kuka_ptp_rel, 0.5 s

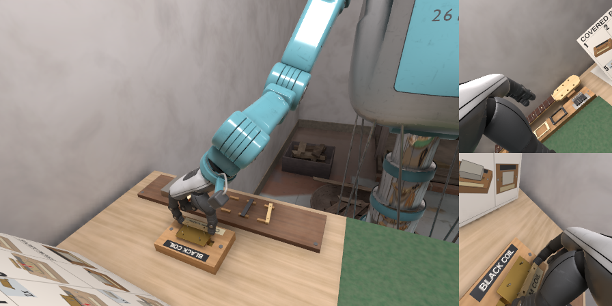R joints 28 17 -10 70 -18 -94 90, 484 -419 52, 0 0 -100, 2 -100 0, 39, tips 15 8 125, 15 80 125, 6 45 63. L joints 101 16 -79 101 63 -97 80, 480 14 419, 0 0 -100, -100 0 0, 96, tips 15 12 123, 21 -106 124, 4 -106 125. Torso joints 446. Base. Camera 773 -169 414, -77 -42 -48, -45 89 -7

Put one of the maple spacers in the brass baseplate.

R: PTP_REL {A1 0.04, A2 -0.27, A3 -0.09, A4 -1.78, A5 -0.18, A6 1.56, A7 0.67}
R: GRIP(23.7)
